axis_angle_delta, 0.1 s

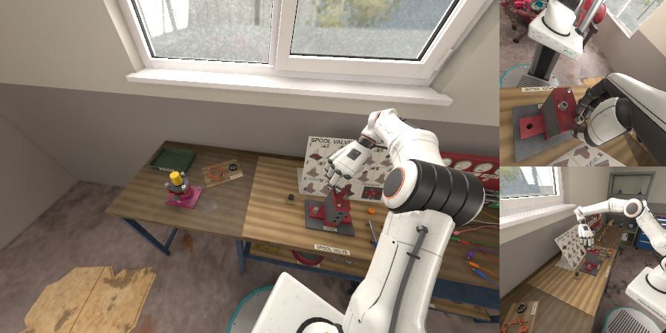R 591 137 218, 0 0 -100, -94 33 0, 24, tips 21 41 178, 34 87 178, 9 87 179, -14 57 94, -30 56 83. Base. Camera 8 203 807, 56 40 -73, 58 -82 0

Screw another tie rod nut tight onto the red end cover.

position: 0.0 0.1 0.1; rotation: -0.01 0.00 1.00 20.6; gripper: 1.9; thumb: 0.0 0.5 -0.1; index: 0.0 -0.1 0.0; middle: 0.0 -0.1 -0.1; ring: 0.0 0.0 0.0; little: 0.0 0.0 0.2
base: 0.0 0.0 0.0
